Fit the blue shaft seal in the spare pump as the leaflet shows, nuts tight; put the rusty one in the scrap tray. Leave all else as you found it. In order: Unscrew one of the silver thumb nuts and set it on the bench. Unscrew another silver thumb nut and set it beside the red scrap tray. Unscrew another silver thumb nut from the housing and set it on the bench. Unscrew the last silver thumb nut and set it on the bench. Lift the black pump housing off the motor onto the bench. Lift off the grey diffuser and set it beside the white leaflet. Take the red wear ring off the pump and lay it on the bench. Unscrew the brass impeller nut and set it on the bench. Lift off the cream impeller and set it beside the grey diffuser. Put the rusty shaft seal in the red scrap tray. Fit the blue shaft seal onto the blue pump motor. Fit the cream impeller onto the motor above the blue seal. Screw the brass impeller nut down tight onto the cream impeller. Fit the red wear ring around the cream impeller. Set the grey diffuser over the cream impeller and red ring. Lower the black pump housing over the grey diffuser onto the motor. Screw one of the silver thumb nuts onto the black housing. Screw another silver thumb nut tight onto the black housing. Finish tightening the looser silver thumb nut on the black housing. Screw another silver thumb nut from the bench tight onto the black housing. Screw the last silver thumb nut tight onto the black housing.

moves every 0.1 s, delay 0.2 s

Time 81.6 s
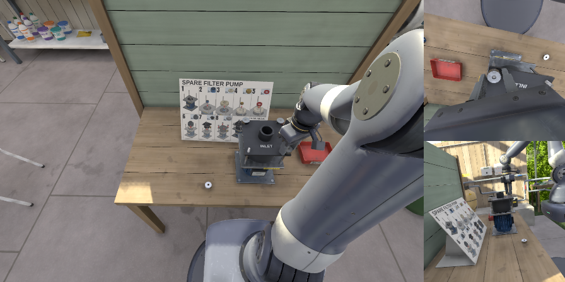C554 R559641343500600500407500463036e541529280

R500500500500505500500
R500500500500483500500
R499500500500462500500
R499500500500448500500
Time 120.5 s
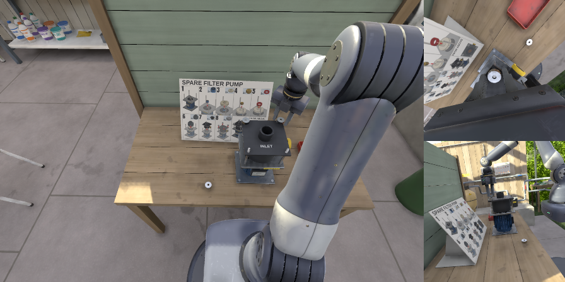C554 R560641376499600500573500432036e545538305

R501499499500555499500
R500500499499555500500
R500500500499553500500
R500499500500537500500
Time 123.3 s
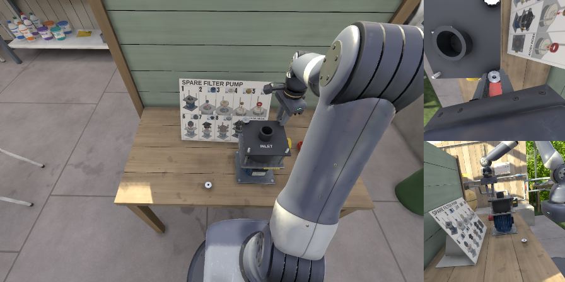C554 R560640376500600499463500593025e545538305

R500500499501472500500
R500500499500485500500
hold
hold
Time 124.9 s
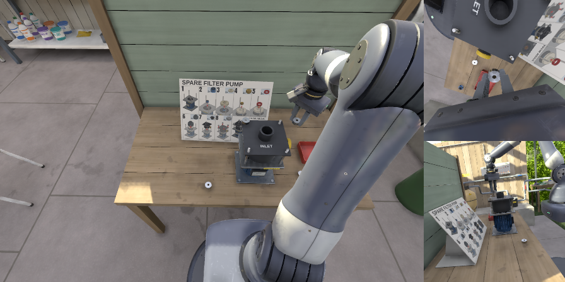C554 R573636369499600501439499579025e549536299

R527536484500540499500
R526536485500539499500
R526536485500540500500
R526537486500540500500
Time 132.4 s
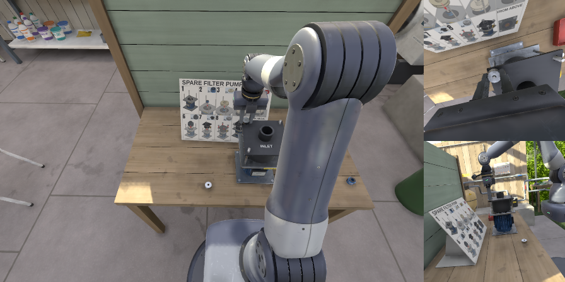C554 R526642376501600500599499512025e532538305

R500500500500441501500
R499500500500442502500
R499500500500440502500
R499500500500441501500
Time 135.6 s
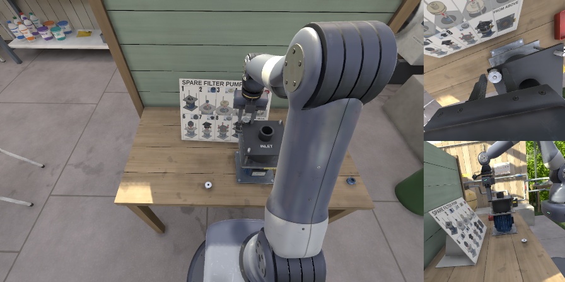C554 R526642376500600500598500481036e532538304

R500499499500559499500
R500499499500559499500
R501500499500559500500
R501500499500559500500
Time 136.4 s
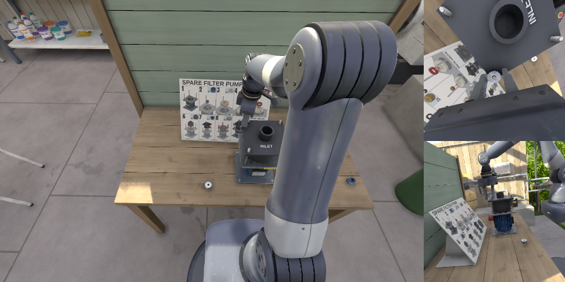C554 R526642376499600500461499408036e532538305

R500500499500543500500
R501499499500528500464
R501499499500504500500
R501499499500483500500
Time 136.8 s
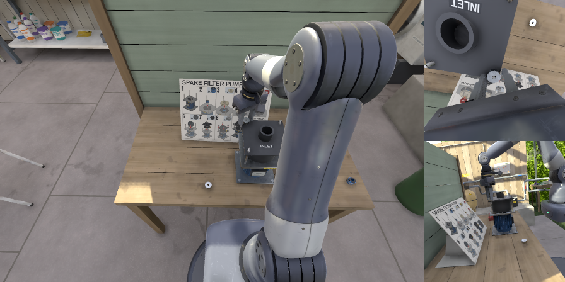C554 R526642376499600500409499458036e532538305

R500500499500463501500
R500500499500448501500
R500500499501443501500
R500500499501442501500
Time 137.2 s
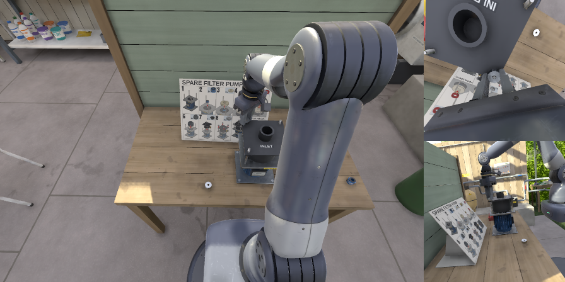C554 R526642376500600500430500429025e532538305

R500500499500441501500
R500500499501440501500
R500500499501441501500
R500500500501441501500
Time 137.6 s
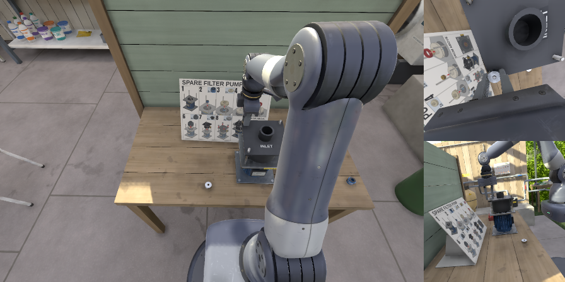C554 R526642376500600500511500401025e532538305

R500500500501442501500
R500500500501442501500
R500500500501441501500
R500500500501441502500
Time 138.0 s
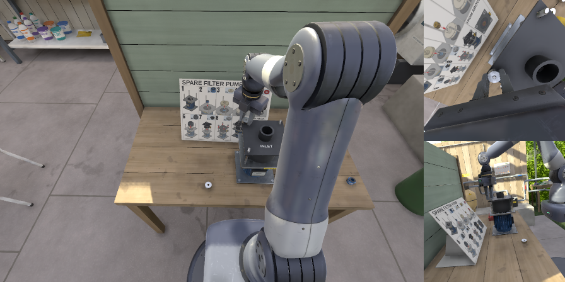C554 R526642376500600500584500446025e532538305

R500500500501441502500
R500499500500442502500
R500499500500442501500
R500499500501442501500
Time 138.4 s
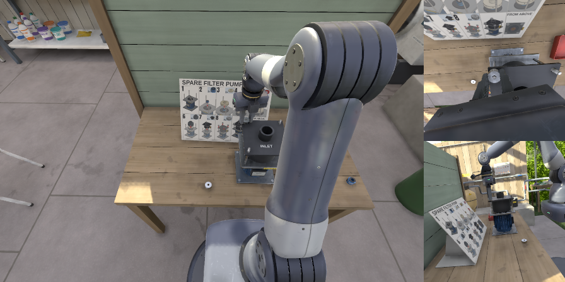C554 R526642376500600500595500533025e532538305

R500499500501441502500
R500499500500442502500
R500499500500441501500
R500499499501440501500
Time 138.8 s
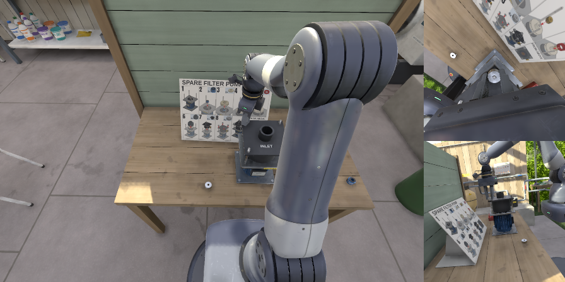C554 R527642376500600500535500594025e532538305

R500499499501441501500
R500499499501442501500
R500499499501441501500
R500499499501443501500
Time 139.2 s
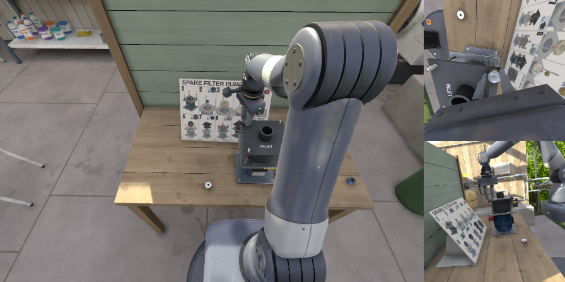C554 R527641376500600500449500586025e532538304

R500499499501455502500
R500499499500470502500
R500500499500486501500
R500500499500496501500
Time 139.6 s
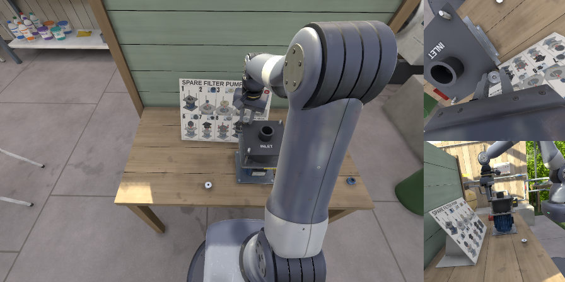C554 R527641376500600500404500528025e532538304

hold
hold
R500500499500510501511
R500500499500523501500
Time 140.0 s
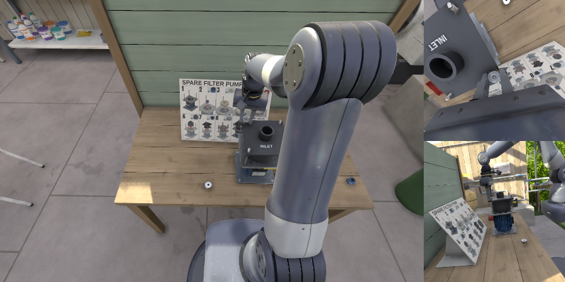C554 R527641376500600500402500520025e532538305

R500499500500538500500
R500499500500552500500
R500499499500557500500
R501499499499558500500
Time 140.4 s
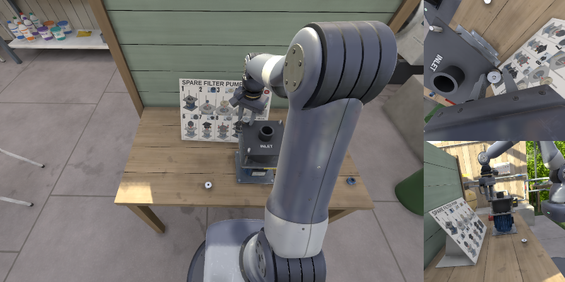C554 R526641376500600500421500561036e532538305

R501500499499558500500
R501500499499559499500
R500499499499559499500
R500499500500559499500
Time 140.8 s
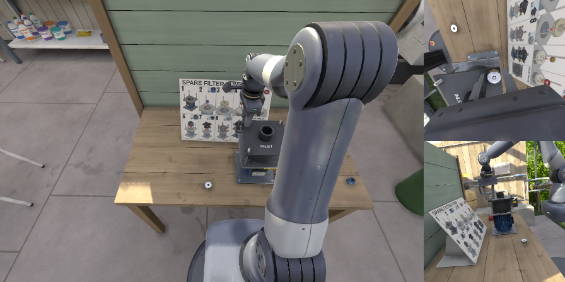C554 R526642376499600500496500600036e532538304

R501500500500558500500
R501500499499558500500
R501499499499558500500
R500499499500559499500
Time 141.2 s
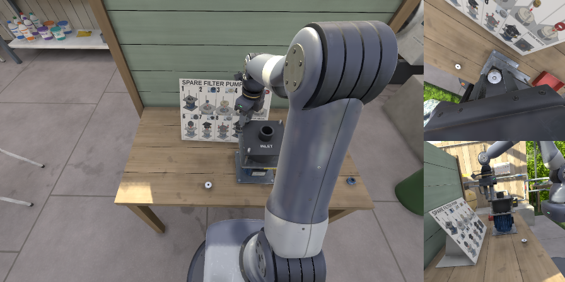C554 R526642376499600500576501565036e532538304

R500499499500559499500
R500500499499558500500
R501500499499558500500
R501499499500559500500
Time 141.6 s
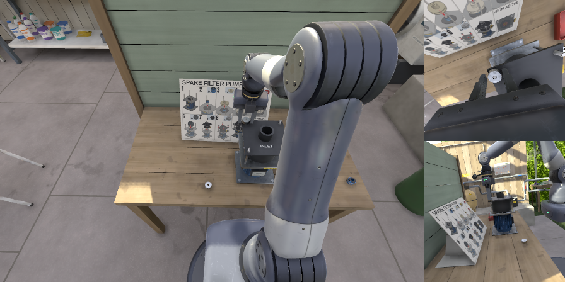C554 R526641376500600500598500482036e532538304

R500499500500558500500
R500499499500559500500
R501500499499558500500
R501499499499559500500
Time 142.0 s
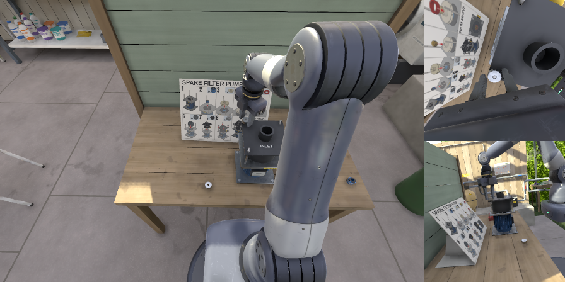C554 R526641376499600500548500412036e532538304

R500500500499560499500
R500499499500558499500
R500499499500558500500
R501499499500557500500
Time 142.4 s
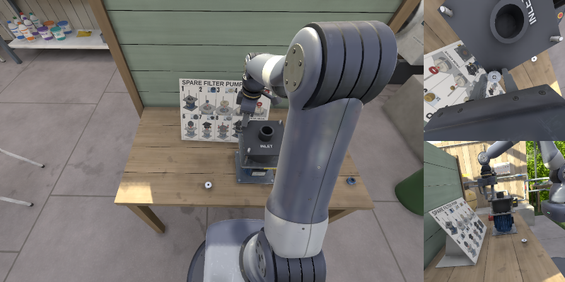C554 R526642376499600500461499408036e532538305

R501500500499545500500
R500500499499528500464
R500500499500505500500
R501499499501483500500
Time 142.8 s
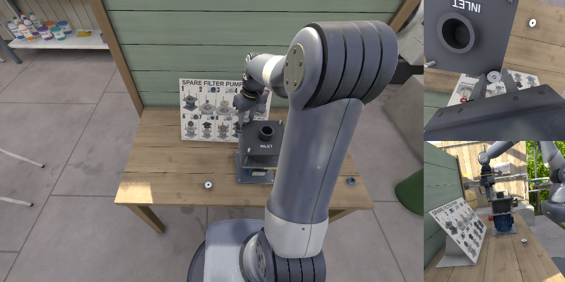C554 R526641376499600500409499458036e532538304

R500499499501462500500
R500499499500448500500
R500499499500442500500
R500499499501442501500
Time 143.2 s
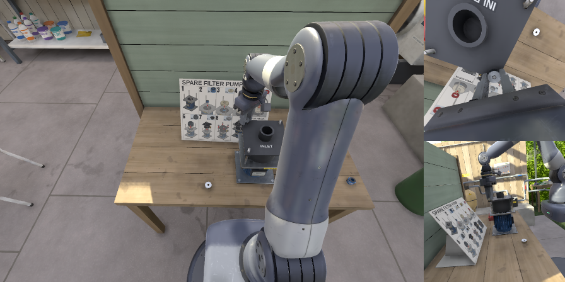C554 R526642376500600500430500429026e532538304

R500499499501441501500
R500499499501441501500
R500499500501441501500
R500499500501442501500
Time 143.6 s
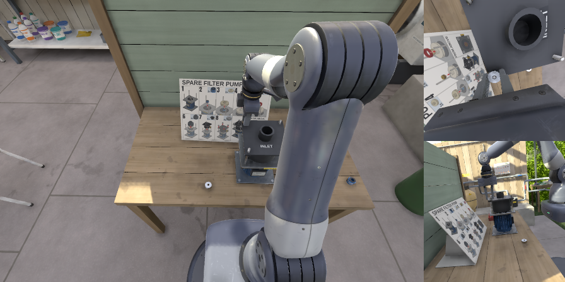C554 R526641376500600500511500401025e532538304

R500499500501442501500
R500499500501441501500
R500499500501441501500
R500499500501441502500
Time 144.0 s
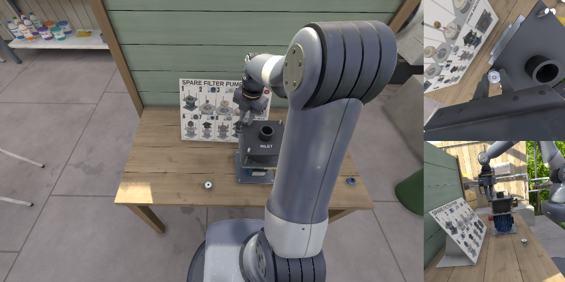C554 R526641376500600500584500446025e532538305

R500499500501442502500
R500499500501442502500
R500499500501441502500
R500499500501441502500
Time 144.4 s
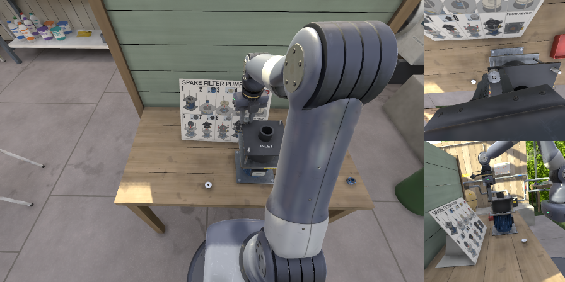C554 R527641376500600500595500532025e532538304

R499499500500441501500
R499499500500441501500
R499499500501441502500
R499499500501442501500
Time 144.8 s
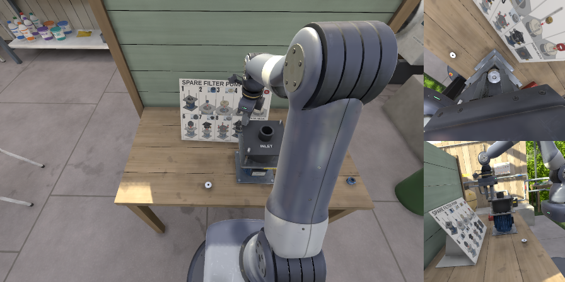C554 R526641376500600500534500594025e532538304

R499499500500442501500
R499499499500442501500
R499499499501442501500
R499499499501444502500
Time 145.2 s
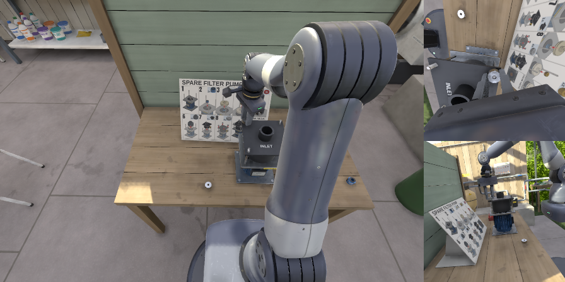C554 R526641376500600500448500585025e532538304

R499499499500456502500
R500499499500471501500
R500499499501485501500
hold
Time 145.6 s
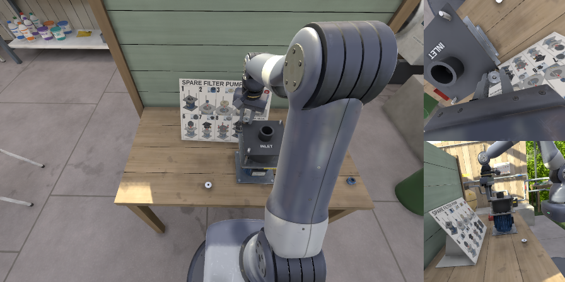C554 R526641376500600500404500529025e532538304

R500499499500499501500
hold
hold
R499499499500511501511
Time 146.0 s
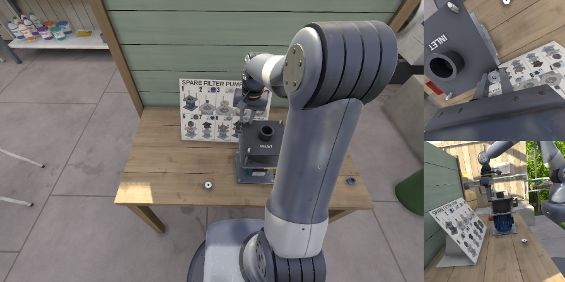C554 R527641376500600500402500520025e532538304

R500499499500523501500
R500499499500538501500
R501500499500552500500
R501500499499557500500
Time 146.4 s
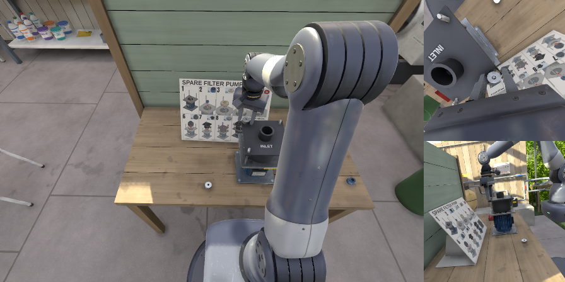C554 R526641376499600500410499543036e532537304

R500499499499558500500
R500499500499558499500
R500499500499558499500
R501500499500559500500
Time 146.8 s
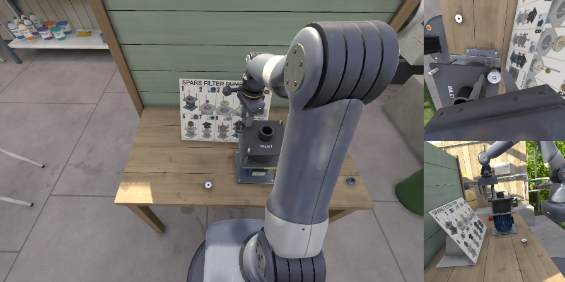C554 R526641376499600500475500597036e532537304

R501500499500558500500
R501499499499558500500
R500499499499559500500
R500500499499558500500
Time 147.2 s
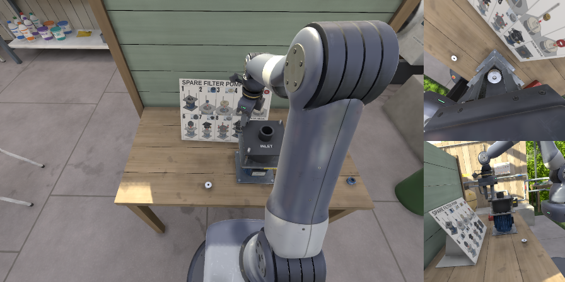C554 R526641376499600500559500580036e532537304

R500500499499558500500
R501499500499558499500
R501499500500559499500
R500500499500559500500
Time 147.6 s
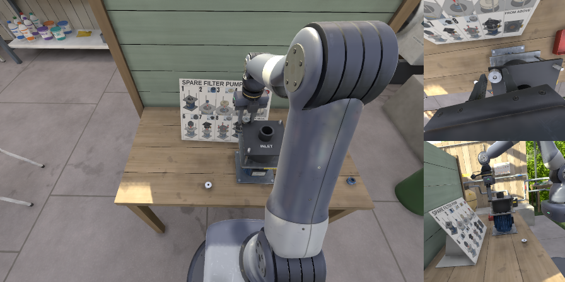C554 R526641376499600500600501504036e532538304

R500499499500559500500
R501499499499558500500
R501499499499558500500
R501500499499558500500
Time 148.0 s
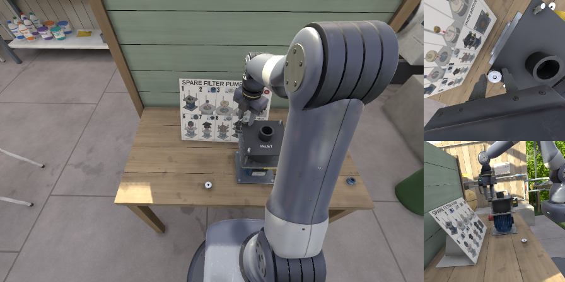C554 R526641376499600500565501424036e532537304

R500500499500559499500
R500499500500559499500
R500499500499559500500
R501500499499559500500
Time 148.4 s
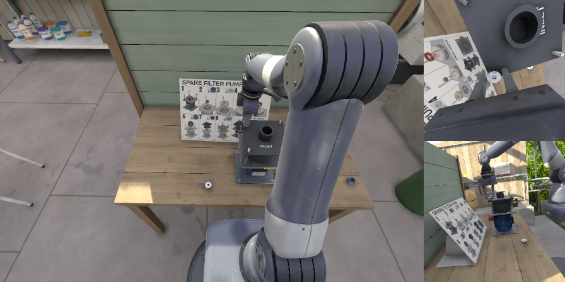C554 R526641376500600500482500402036e532537304

R501500499500556500500
R500499499500544500500
R501499499500527500464
R501499499500505500500
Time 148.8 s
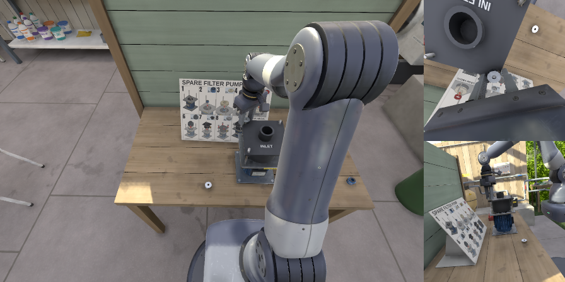C554 R526641376499600500414499448036e532537304

R500499499500483500500
R500499499500462500500
R500499499501448500500
R500499499501442500500
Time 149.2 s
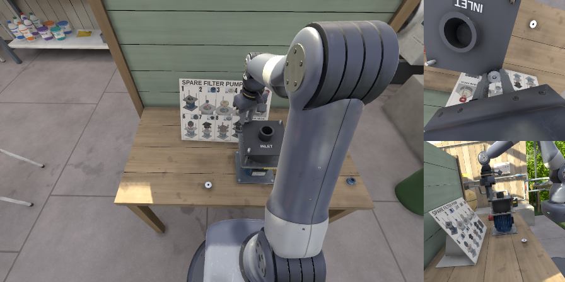C554 R526641376499600500417499445026e532537304

R500499499500442501500
R500499499501442501500
R500499499501442501500
R500499500501442501500
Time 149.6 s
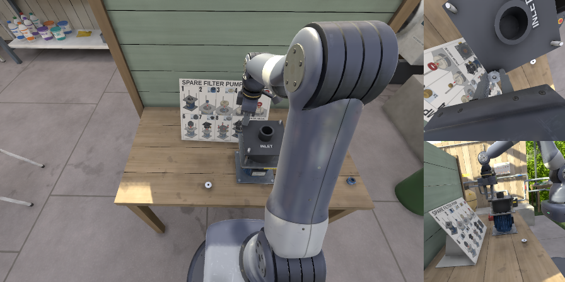C554 R526641376500600500489500401025e532538304

R500499500501441501500
R500499500501441501500
R500499500501442501500
R500499500501441501500
